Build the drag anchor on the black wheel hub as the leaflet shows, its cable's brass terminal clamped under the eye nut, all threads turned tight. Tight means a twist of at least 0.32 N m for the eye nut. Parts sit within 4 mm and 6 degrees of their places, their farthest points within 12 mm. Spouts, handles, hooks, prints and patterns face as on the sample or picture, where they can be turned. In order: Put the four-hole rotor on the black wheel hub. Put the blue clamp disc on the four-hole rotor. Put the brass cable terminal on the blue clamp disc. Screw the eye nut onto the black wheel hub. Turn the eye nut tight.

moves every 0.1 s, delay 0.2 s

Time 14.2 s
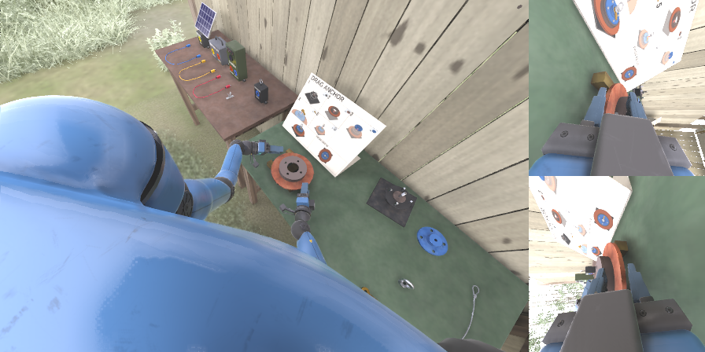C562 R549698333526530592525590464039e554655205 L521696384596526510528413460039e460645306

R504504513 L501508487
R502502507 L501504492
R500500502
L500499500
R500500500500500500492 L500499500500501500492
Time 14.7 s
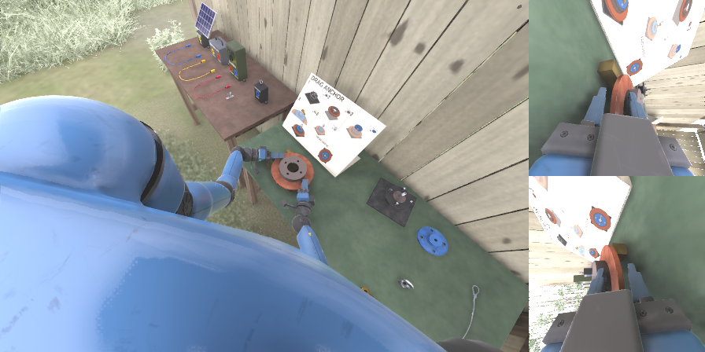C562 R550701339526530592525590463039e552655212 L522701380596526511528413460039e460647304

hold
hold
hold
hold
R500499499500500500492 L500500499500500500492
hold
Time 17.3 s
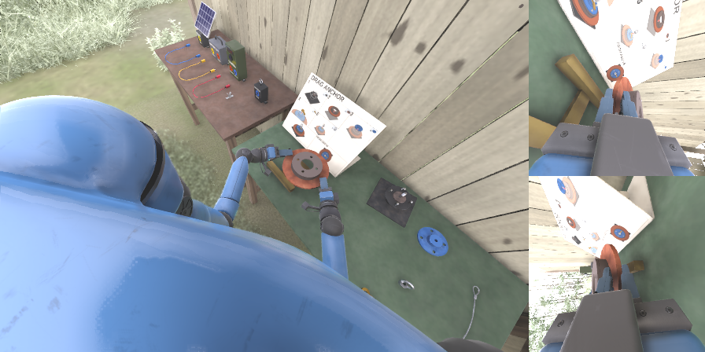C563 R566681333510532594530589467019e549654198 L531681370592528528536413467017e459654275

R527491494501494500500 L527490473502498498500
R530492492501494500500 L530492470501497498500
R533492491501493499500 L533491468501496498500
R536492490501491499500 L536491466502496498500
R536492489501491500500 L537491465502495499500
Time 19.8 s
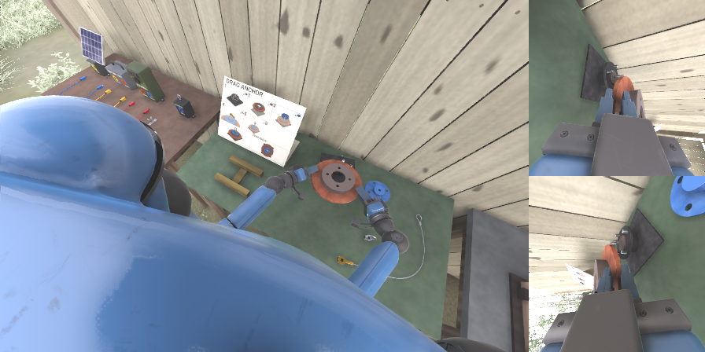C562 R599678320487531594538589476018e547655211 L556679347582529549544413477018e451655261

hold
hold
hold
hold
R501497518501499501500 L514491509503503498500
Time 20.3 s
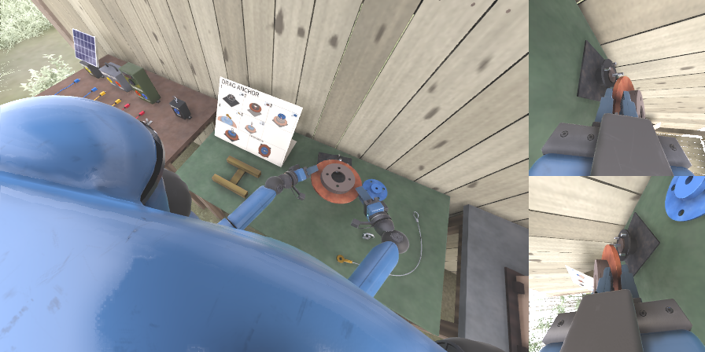C562 R600677320487531594538589476018e548655211 L556679347582528550544413477018e452655261

R507497532 L520491523
R510497539502499500500 L522491529503502498500
R509499539502498500500 L522492529503502498500
R509497538502498500500 L522491528504502498500
R508496536 L521490527
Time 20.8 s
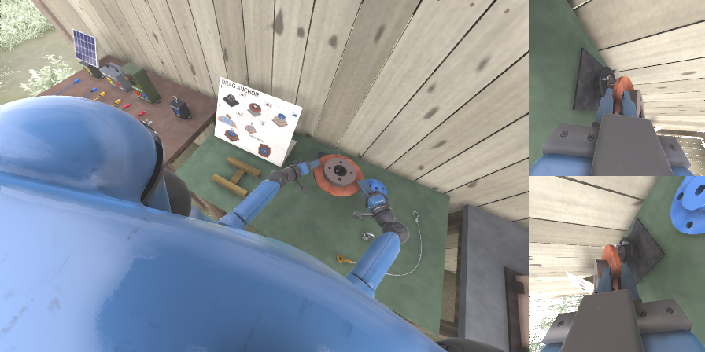C562 R604679331487529595537590477018e555655218 L561679357582528550544413476018e459655268

R508496535502498500500 L520490525503502499500
R507497534 L520491524504502499500
R504503528 L517498519
R500511520501499499500 L513506511
R496519511 L509514502
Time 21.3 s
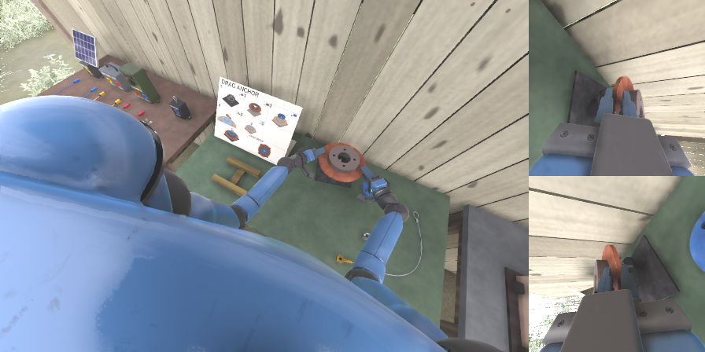C562 R613681349486527595537591480018e569651234 L569680375581527552545414474017e471652283

R494522505 L507518496
R492518502 L505514493
R492511502 L505506493
R493503503 L506498494
L506492494
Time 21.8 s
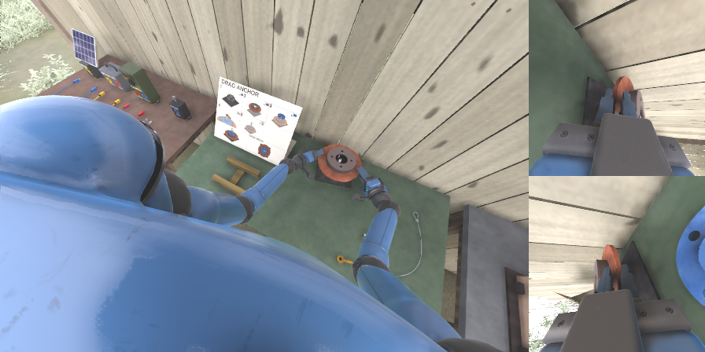C563 R615693353486526596537591481018e574647240 L571693379581526552545414474017e476649289

hold
hold
hold
R492495503 L506490494
R491497503501499499500 L505493494503504498500
R492499503 L505494494
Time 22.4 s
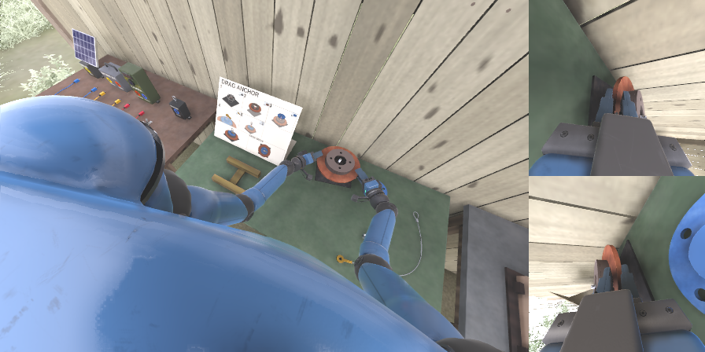C563 R615696353486526595537591481018e575647242 L571695379581527552545414474017e477649290

R493499503 L506494494
R493498503 L507494494
R493498503 L507494494
R493498503 L506494494
R493500503 L506495494
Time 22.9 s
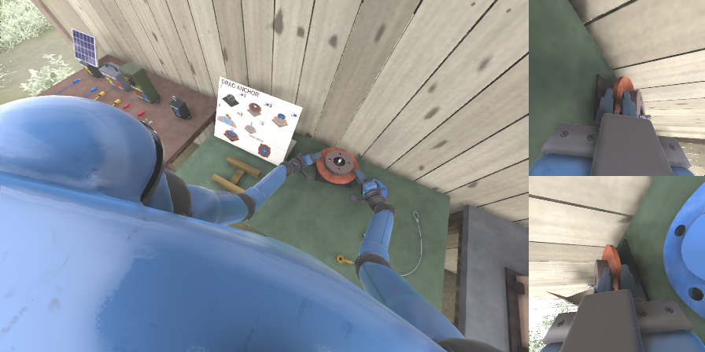C563 R615699353486526596537591481018e576646242 L571698379581526552545414474017e477648291

R493501504 L507496495
R494499504 L507494495
R494498504 L507493494
R493498503 L507493494
R493499503 L507494494
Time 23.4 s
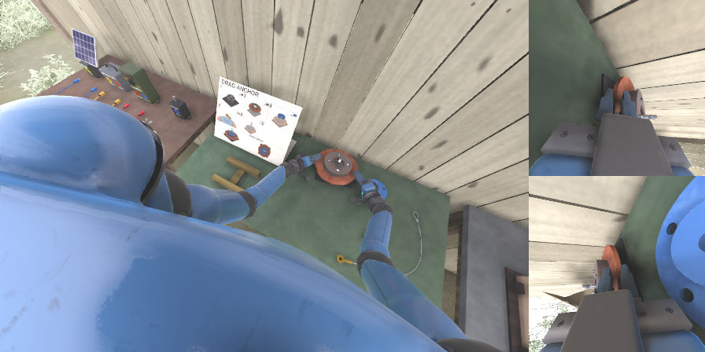C563 R614702353486526596537591481018e577645244 L570701379581526552545415474017e478648293

R493499503 L507494494
R494499503 L506495494
R495501502 L505497495
R496502502 L505498496502503499500
hold
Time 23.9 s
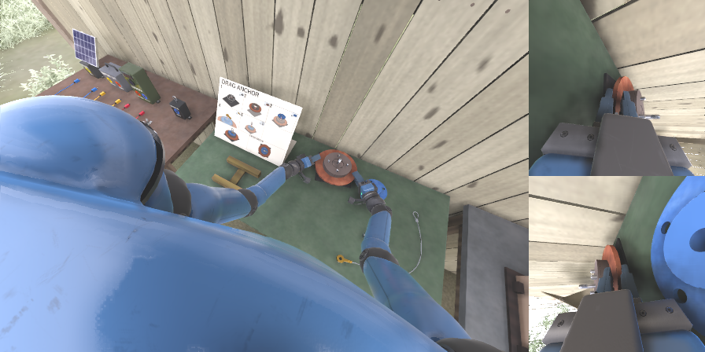C562 R615703354486525596537591481018e580644247 L571703380581525552544414473017e480647295

hold
R495503502500499499510 L505499496501503500510
R495503502500499499507 L505499496501502500506
hold
hold
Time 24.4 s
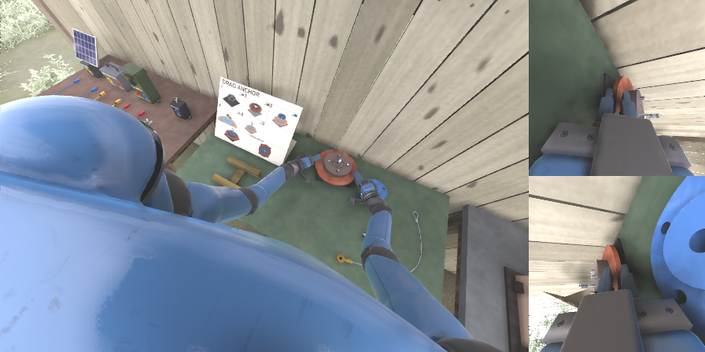C562 R616703354486525596537591482018e581643248 L571703380582524552543414472017e481646297

R497502501 L503499499501502500500
hold
hold
hold
hold
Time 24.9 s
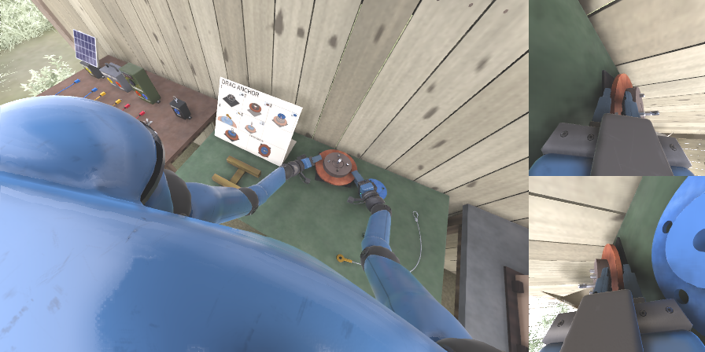C562 R615704355485526595538591481025e580643249 L572703379583524551542414471023e481646297

hold
R503498492 L492497495
R508493484 L483494489
R511481481 L477493486
R511473481501500499540 L477491486
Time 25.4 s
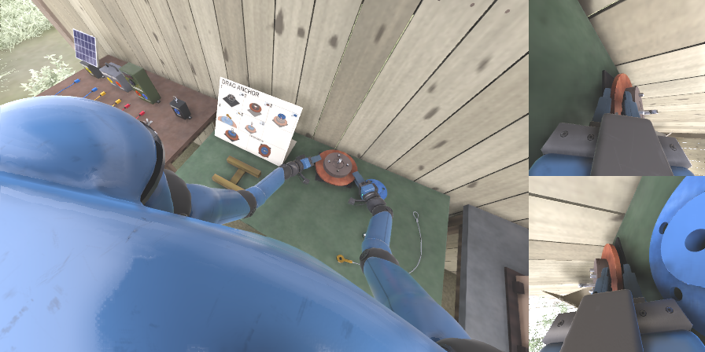C562 R616703352485526595538591481025e580644246 L570702377583524550542414471023e479647294

R510472482499499496540 L479484487
R511475485497498491540 L481477488
R513486488494497485540 L482476490502500504500
R513498490492495480540 L483477491503500508500
R513503490492494479533 L481482490504501512500
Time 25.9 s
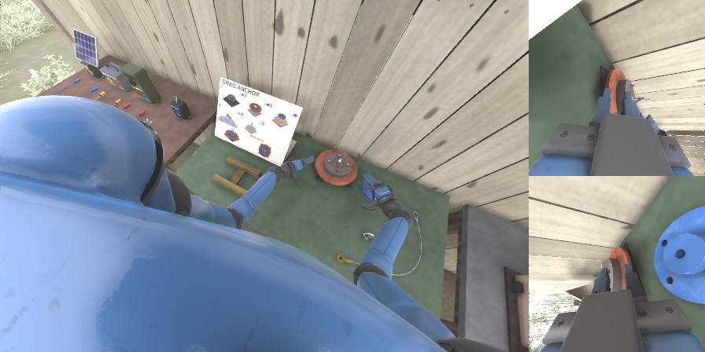C562 R623690343486531594548585479036e575649236 L558694371583524551543415470023e467653281

R513502490492493479500 L478491489506502518500
R512502490491493480500 L476496490508502522500
R513503489490492478500 L472497489508503526500
R515503487488489476500 L469497487508504529500
R516503486487487476500 L466497486508506531500
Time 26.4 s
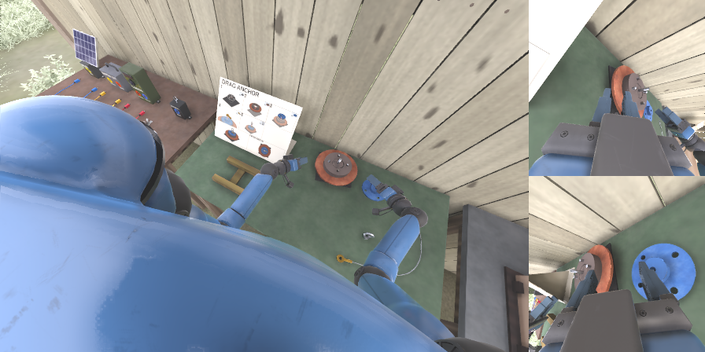C562 R630692337491551586579556475076e575650235 L546687365573544552566437460023e459655269

R517503486487487476500 L465496486508507532500
R517503486486486477500 L466496486506508531500
R516503485486485478500 L467496485504509531500
R511502490491489485500 L477497490503507521500
R504500497496496495500 L492500496501503508500
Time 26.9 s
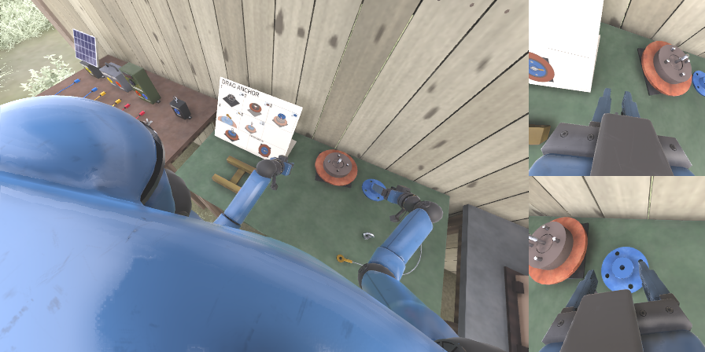C562 R639693329499573569599509491076e578648237 L527685357545572552583488445023e454655263

R500500500
L501500500
hold
L500500500
hold
R499500499
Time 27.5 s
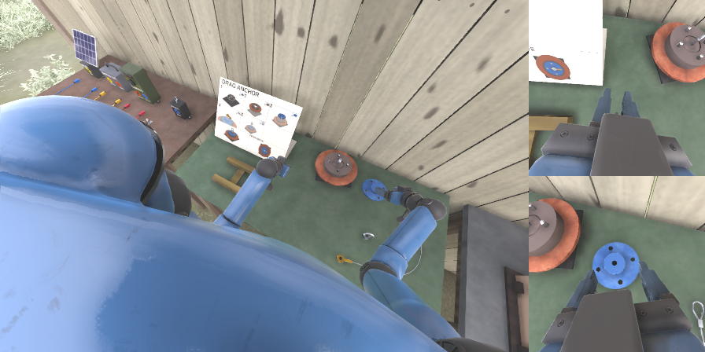C562 R641694327502577564600500497076e579648238 L523684355538577552581500441023e454655262

hold
hold
hold
R498508506
R497517513
R497518515
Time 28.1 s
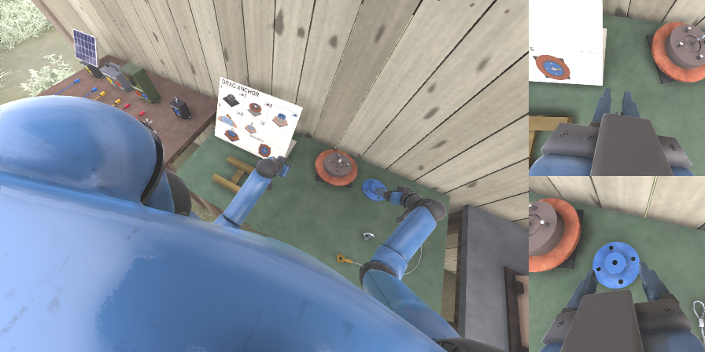C562 R640694327502577564600500497076e578648237 L523684355538577552581500441023e454655262

R498516513
R499513511
R499511509
R500509508
R500508507
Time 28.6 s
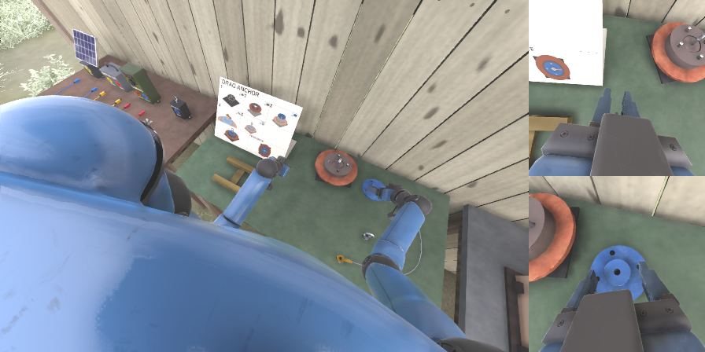C562 R639704334501577564600500497076e581646242 L523684355538577552581500441023e454655262

R500505504
hold
hold
R500500499500500500460
R500500499500500500460
R500499500500500500460
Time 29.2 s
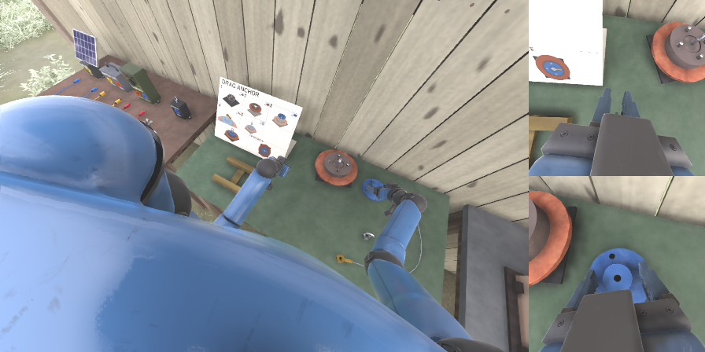C562 R639707337501577564600500497076e582644245 L523684355538577552581500441023e454655262

hold
R500500500500500500460
R500500500500500500460
R500500500500500499490
R500500500500500499490
